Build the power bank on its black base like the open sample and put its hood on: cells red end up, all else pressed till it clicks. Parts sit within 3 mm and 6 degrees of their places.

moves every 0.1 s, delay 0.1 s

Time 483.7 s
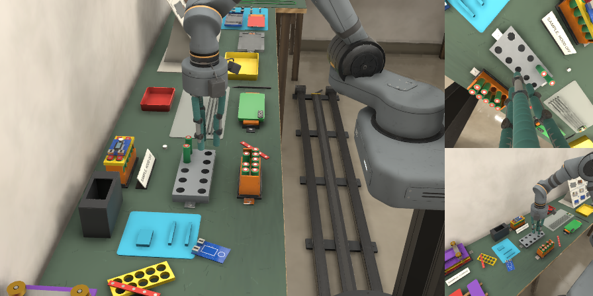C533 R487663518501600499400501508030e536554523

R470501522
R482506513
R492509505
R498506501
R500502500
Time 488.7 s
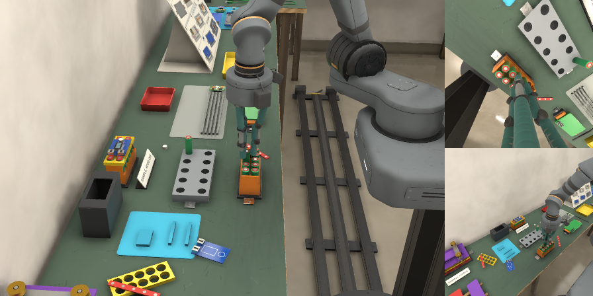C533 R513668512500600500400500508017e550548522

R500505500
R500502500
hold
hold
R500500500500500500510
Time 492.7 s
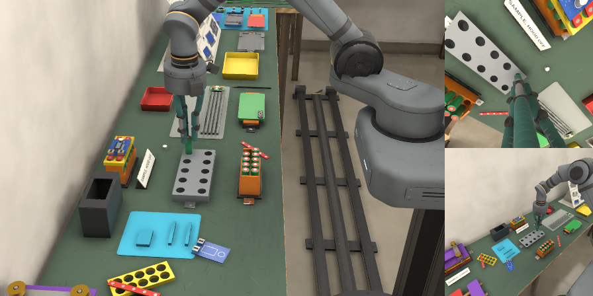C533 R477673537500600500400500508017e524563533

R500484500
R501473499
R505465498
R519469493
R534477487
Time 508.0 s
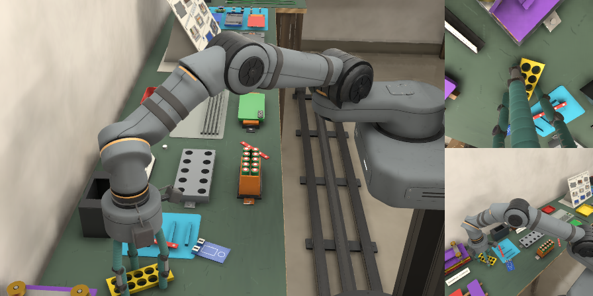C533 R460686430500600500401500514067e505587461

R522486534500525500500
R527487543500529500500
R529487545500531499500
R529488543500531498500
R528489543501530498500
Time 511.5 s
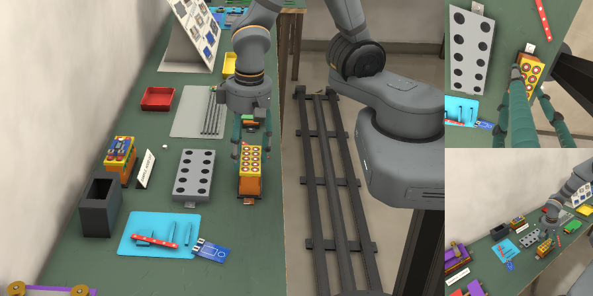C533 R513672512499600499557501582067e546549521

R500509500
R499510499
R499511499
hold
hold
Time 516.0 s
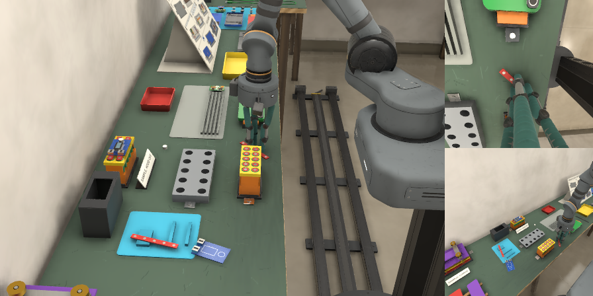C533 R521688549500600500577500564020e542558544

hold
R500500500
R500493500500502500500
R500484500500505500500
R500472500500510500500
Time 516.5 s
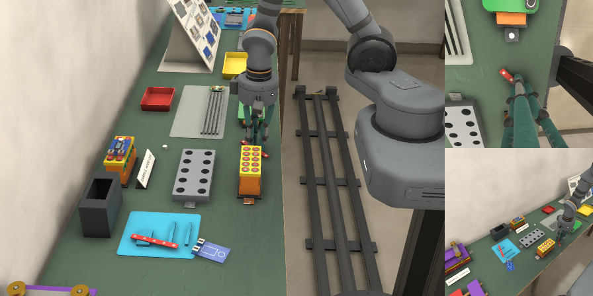C533 R521686549500600500578500562020e543557544

R500462498500514500500
R500462492500517499500
R500467485500518499500
R498475474500518499500
R498482465500518499500
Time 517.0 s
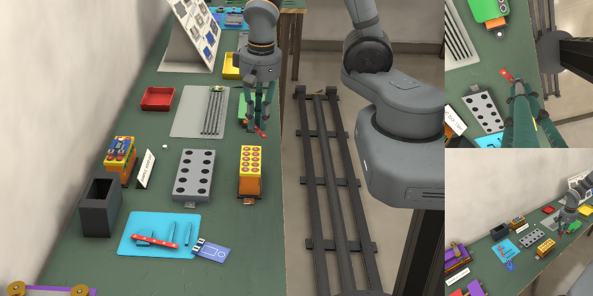C533 R521667544499600500593501537020e558548538

R498488458500518500500e508497484
R498492454499517500500e505499487
R499493453499518500500e501500486
R497496456499517500500
R497505465499513500500
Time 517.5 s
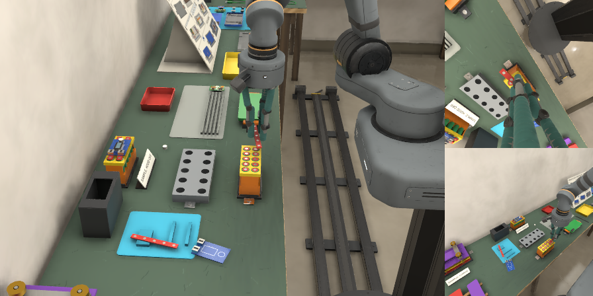C533 R520661518499600501600501501019e561545527

R499513477499509500500
R500515489499504500500
R500512496e492506499
R500507499
hold
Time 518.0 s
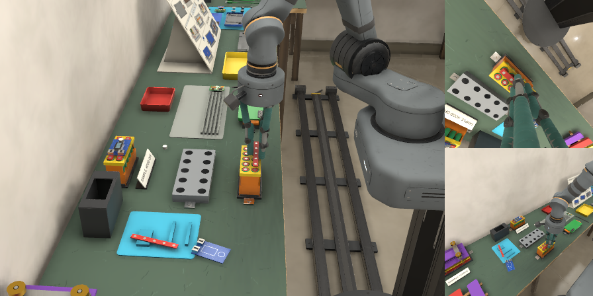C533 R520667511500600501600500492019e556547523

hold
R499502500
R499504500
R499504499499500500500
R499504499
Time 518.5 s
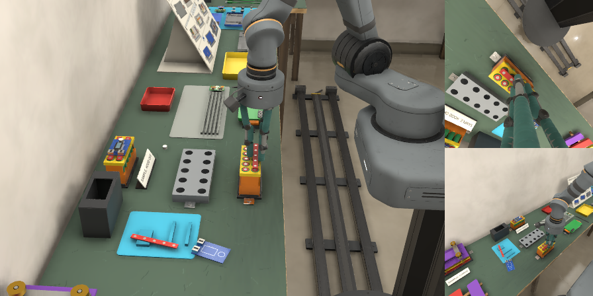C533 R519668511500600500600500493019e554548523

R500504500
R500504501
R499505500
R500506500
R499506500e498506501
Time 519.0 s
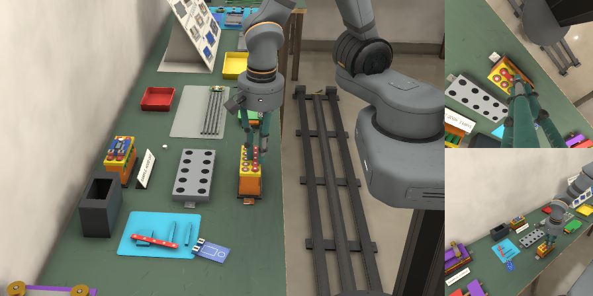C533 R520670511499600499600501492019e553549523

Re498505501
hold
hold
R499502500
R499500500500500500510
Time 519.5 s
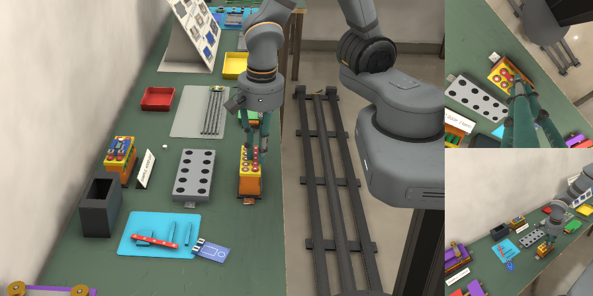C533 R520670511500600499600500492019e554549523

R499499500
hold
R500500500
R500499500
R501493500
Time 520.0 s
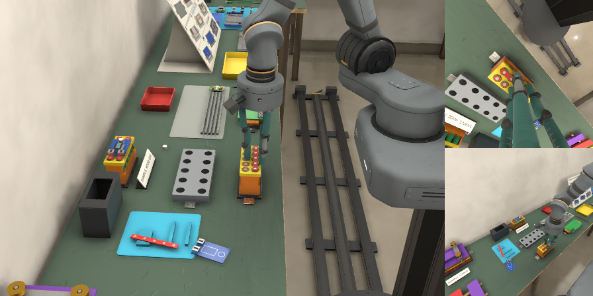C533 R519670511500600499600500492030e554549523

R498486498500499500505
R489485490500497500500
R479488480500496500500
R471498472500495499500
R467506467500495500500
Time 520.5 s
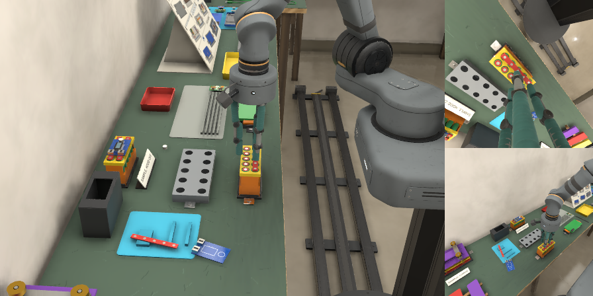C533 R513663505500600499600500497035e554548522

R465509465500496500500
R465508466500496500500
R465509466500495501500
R466509467500495501500
R465509466500496501500
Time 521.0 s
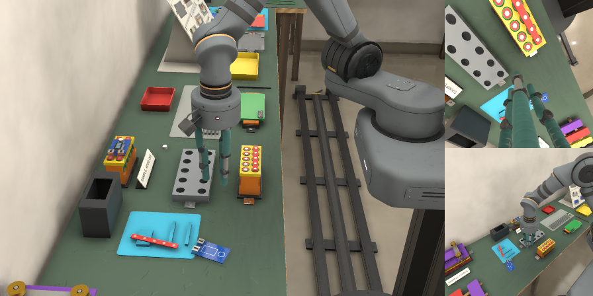C533 R494668486501600500600499506035e536555508

R465509466500496502500
R465509466499495502500
R465508466499495501500
R465509466500495501500
R466510466500496501500
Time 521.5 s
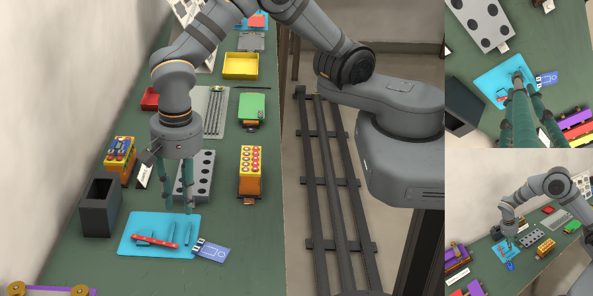C533 R473674466501600500599499516035e517568490

R471510471500496501500
R477510479499497501500
R487511488
R495510496
R499506500
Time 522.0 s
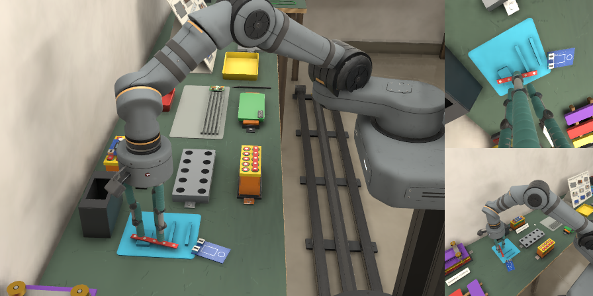C533 R463680456501600499598499520035e508578481

R500502500500500501500
hold
hold
R499504502500499501500
R499509503
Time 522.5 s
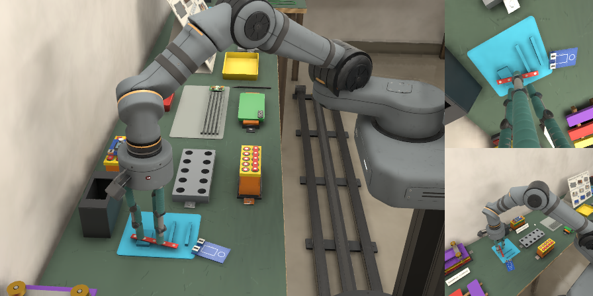C533 R463680456500600499598500520035e508578481

R499511502
R500511500
R500509500
R500507500500500500465
hold
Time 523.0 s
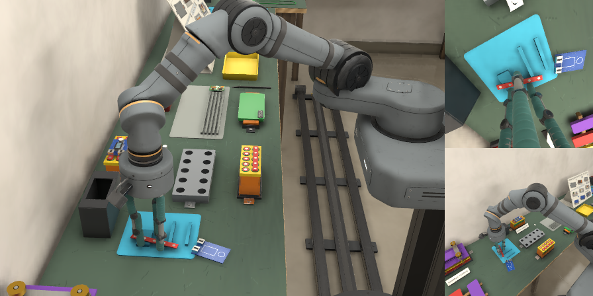C533 R463685456499600499598501520034e507580481

hold
hold
R504503501
hold
hold
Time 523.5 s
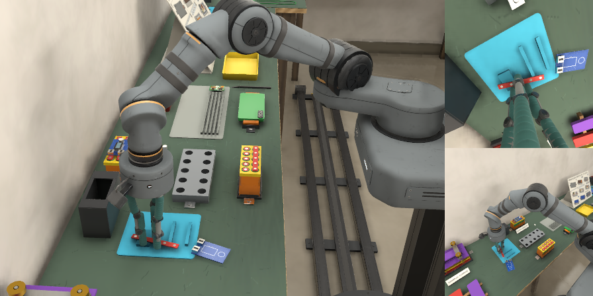C533 R462686456498600499598502521020e507580481

hold
R502501500501499499500
R502494500501496499500
R503486502500491499500
R511480512500481500500
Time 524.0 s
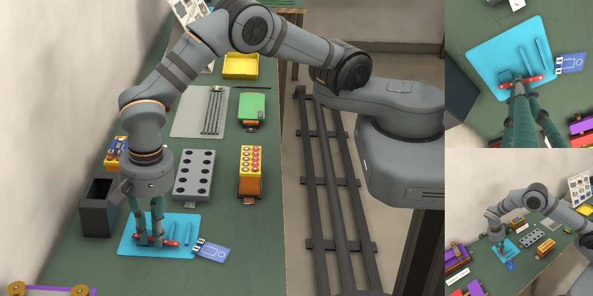C533 R463684456499600500597501525019e508580481

R521479523500472500500
R529483532500468499500
R534488538500467499500e526477532
R536490540501467499500e529480533
R537490540501466499500e529480531
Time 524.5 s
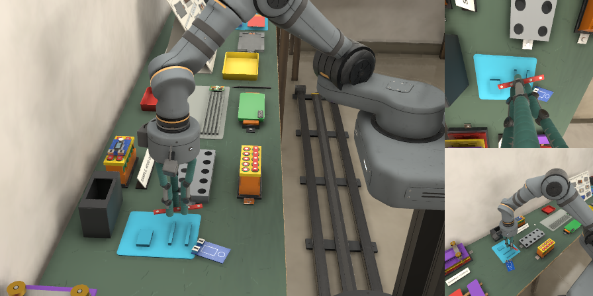C533 R478674474498600500564502576019e522565497

R537490539501466499500
R536491539501466498500
R536490539501467498500
R536490539500467499500
R536490539500466499500
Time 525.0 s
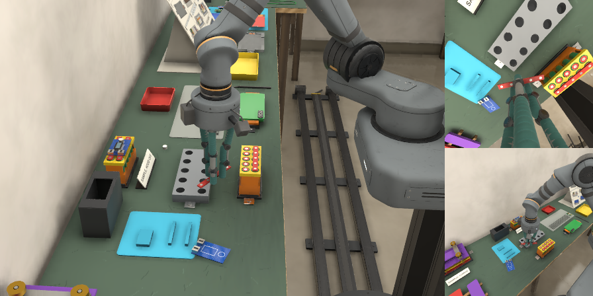C533 R496669493498600500511501599019e536556510

R535491539501466499500
R530493534501470499500
R524497527501475498500
R515504516501485498500
R506509507
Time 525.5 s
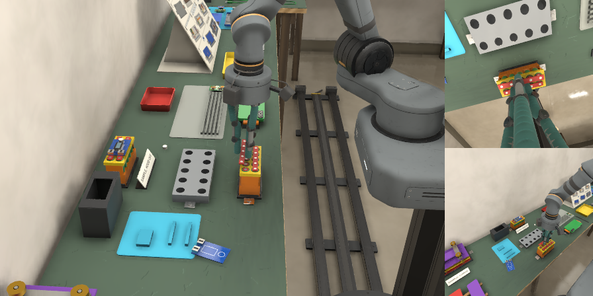C533 R513666512499600500457500590019e552549524

R501507502
hold
hold
R500501498
R500503496499500500500
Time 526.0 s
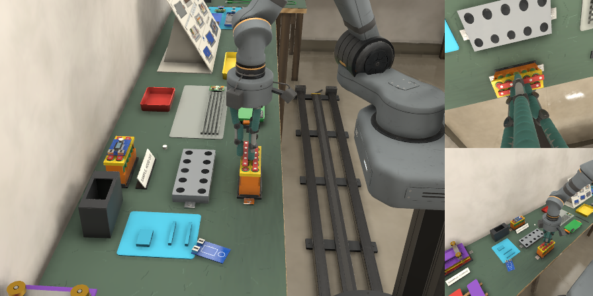C533 R514668512500600500456500590019e551550524

R501504495
R501503496499500500510
R500501498499501500509
R500501499
R501501500500500500500
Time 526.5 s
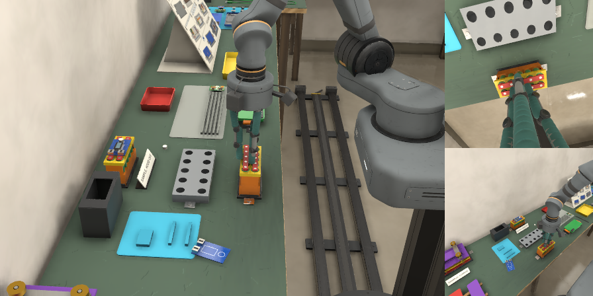C533 R514669510500600499457501590027e551550523

hold
R501498500
R500495500
R495495502
R492498503
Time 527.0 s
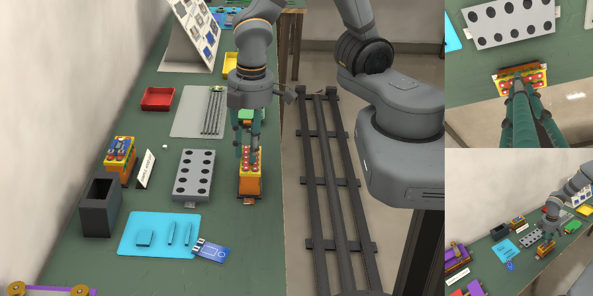C533 R513667511499600499456501590029e551550523

R491500503501500500500
R492500503
hold
hold
hold
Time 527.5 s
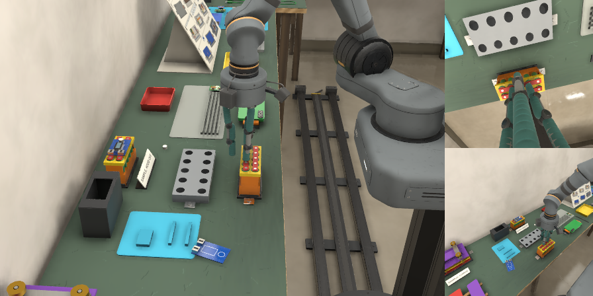C533 R510667512500600500457500590029e549550523

R499502500
R499504500
R499505500
R500505500
R500505500
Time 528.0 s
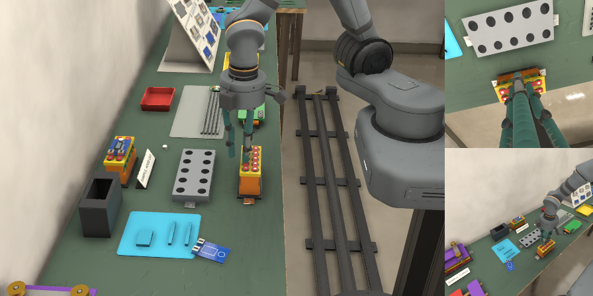C533 R510669512500600500456500590029e548551523

R500506500
hold
hold
R500501500
R500495499500501500500
R499484497500508500500
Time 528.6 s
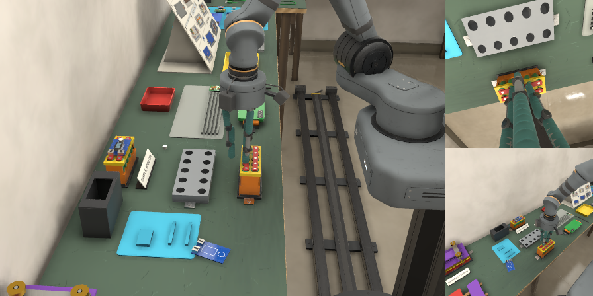C533 R510668512500600500457500590029e548551523

R497478493500516500532
R492488478499522500500
R487502462499526500500
R484510454500528500500
R484512452500529501500
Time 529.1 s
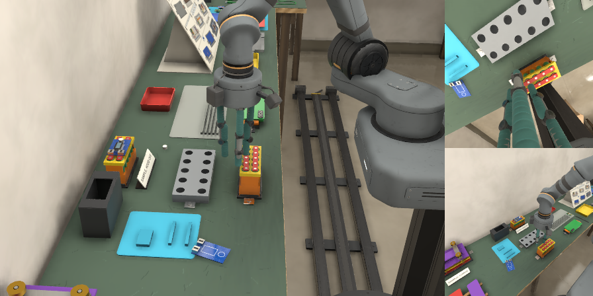C533 R505665497500600499498501600049e545551515

R485512454500529501500
R485512454499529501500e480514470
R484513454499528501500e483514471
R485512455499528501500e482515469
R484512454499528502500e484514468
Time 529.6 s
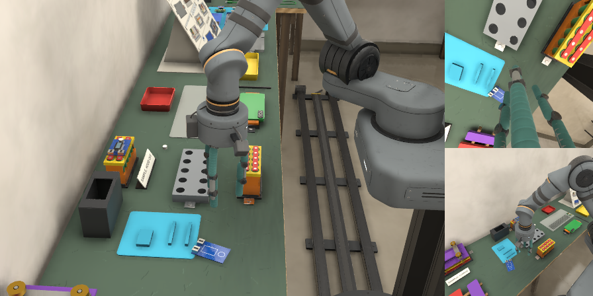C533 R497671474499600500545501589061e536557501

R485512455499527502500e485516468
R487513462499524501500
R490513471499519501500
R494512483499511501500
R497510494
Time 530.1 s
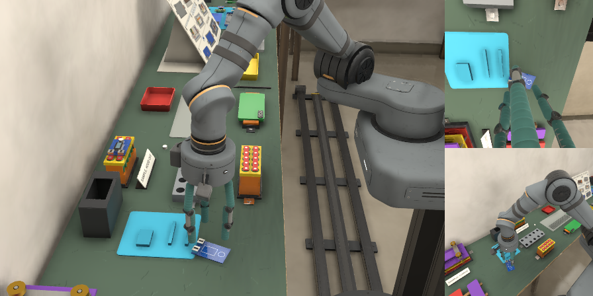C533 R491678453497600500579502561061e527565484

R499506500
hold
R500500500
hold
R500501500
R500505500500501501500
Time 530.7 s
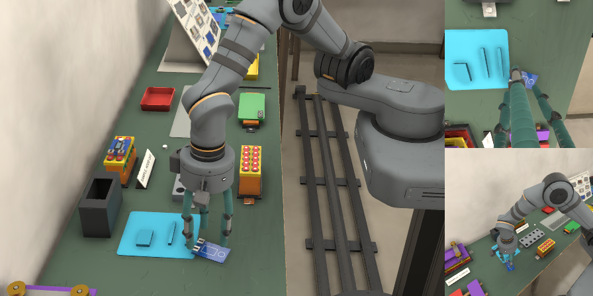C533 R490680453497600499579503561061e526567482

R499509500
R499511500
R499511500
R499508500
R500505500500500500472
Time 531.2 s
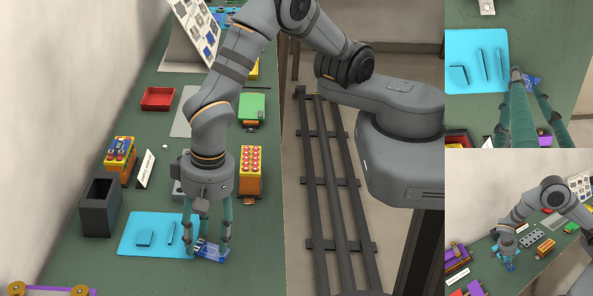C533 R490685453496600500580503560061e524570481

R500503500
hold
R500501500
hold
hold
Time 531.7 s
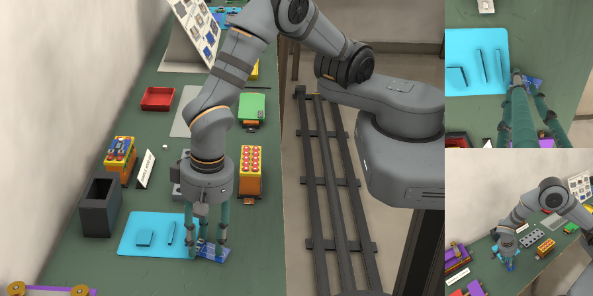C533 R490687453496600500580503560046e524571481

hold
hold
R501499500500499500500
R500492500500496500500
R500483500501490500500
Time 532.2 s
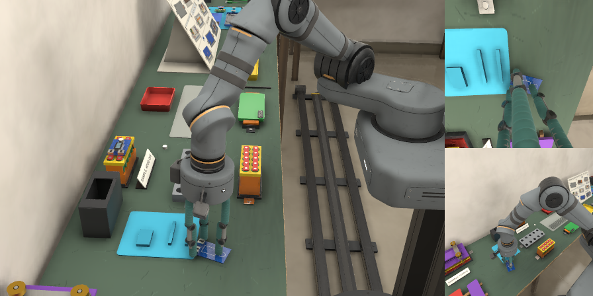C533 R490686453496600500579503561044e524570481

R501473502501480499500
R503467506501471499500
R508470517501467499500
R513478529501465500500
R518486538500465499500
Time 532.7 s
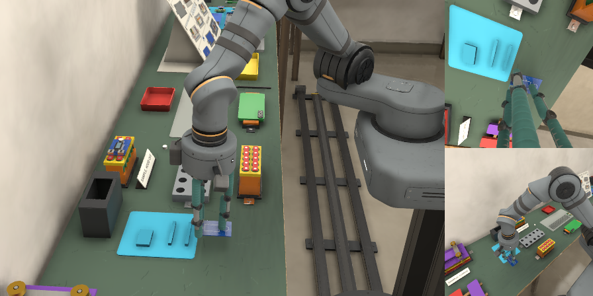C533 R492671458496600499542502591044e532560490

R520491543501465499500
R520493545501465499500
R521494544501465499500
R521494545502464499500
R520494544502465499500
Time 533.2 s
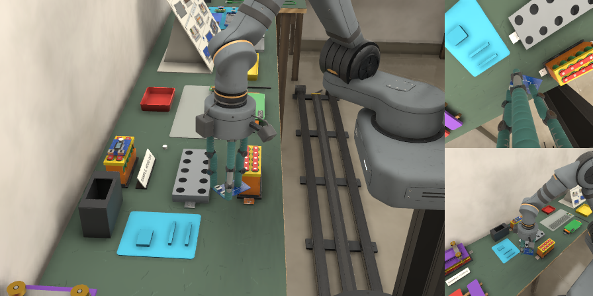C533 R502667479497600498482501598044e541553505

R520495545502465498500
R520495544501465498500
R518496538501468499500
R514499530501474500500
R508506519501484500500
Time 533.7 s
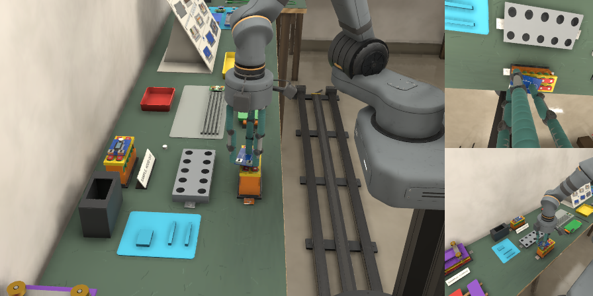C533 R513664503499600498426500567044e553548520

R503510508
R500507502
hold
hold
R500502499501500499500
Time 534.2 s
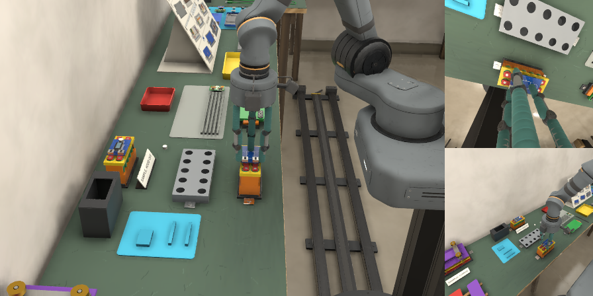C533 R515666508499600499417500556044e553548522

R500505498501500498500
R500505498
R500504499
R500504500
R500506500
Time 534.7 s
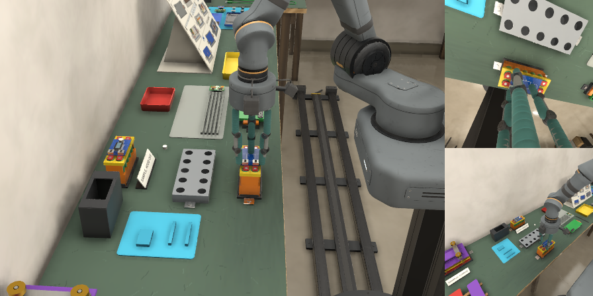C533 R515668508500600500418500557044e551549521

R500508500
R500510500
hold
hold
R500506500
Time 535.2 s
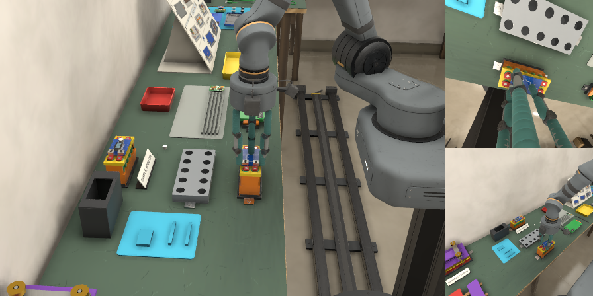C533 R515668508500600500418500557044e550549521

R500504500
R500501500
R500499499501500499510
hold
hold
